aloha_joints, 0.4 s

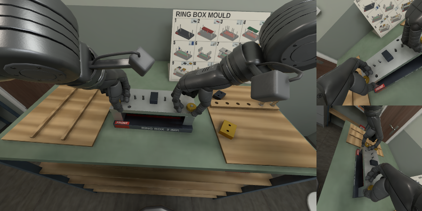R joints 141 54 -95 124 108 -62 18, 432 -110 98, 0 0 -100, 58 81 0, 26, tips 14 25 125, 24 66 125, 6 66 125, -10 41 66, -21 39 60. L joints 136 37 -88 123 84 -87 79, 466 74 98, 0 0 -100, -99 13 0, 25, tips 15 -28 125, 24 -66 126, 7 -70 127, -10 -40 66, -22 -39 60. Torso joints 111. Base. Head -4 30. Camera 229 -9 335, 68 -7 -73, -8 -100 2
[2.373, 0.644, -1.533, 2.139, 1.470, -1.512, 1.384, 0.26, 0.015, -0.028, 0.125, 0.024, -0.066, 0.126, 0.007, -0.070, 0.127, -0.010, -0.040, 0.066, -0.022, -0.039, 0.060, 2.459, 0.948, -1.667, 2.160, 1.888, -1.082, 0.313, 0.27, 0.014, 0.025, 0.125, 0.024, 0.066, 0.125, 0.006, 0.066, 0.125, -0.010, 0.041, 0.066, -0.021, 0.039, 0.060, 0.111, 0.000, 0.000, 0.000, -0.078, 0.525]

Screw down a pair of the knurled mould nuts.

[2.339, 0.713, -1.537, 2.100, 1.448, -1.489, 1.277, 0.25, 0.015, -0.028, 0.125, 0.024, -0.066, 0.125, 0.006, -0.066, 0.125, -0.010, -0.040, 0.065, -0.022, -0.040, 0.060, 2.429, 1.019, -1.661, 2.113, 1.917, -1.116, 0.192, 0.25, 0.015, 0.027, 0.124, 0.024, 0.066, 0.125, 0.006, 0.066, 0.125, -0.010, 0.041, 0.066, -0.021, 0.039, 0.059, 0.111, 0.000, 0.000, 0.001, -0.076, 0.525]
